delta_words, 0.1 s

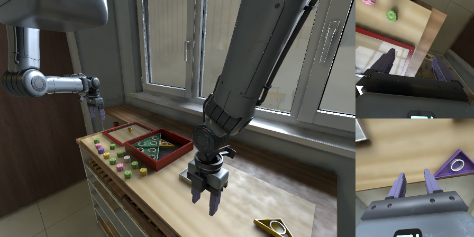R 77 375 338, 0 100 0, 73 0 -68, 46. L -496 336 932, 0 100 0, -84 0 55, 94. Base. Camera 1206, 0 35 94, 100 -1 0

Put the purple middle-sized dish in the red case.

R right 29 near 44 tipaway 0 L right 0 tipaway 0 B500500500
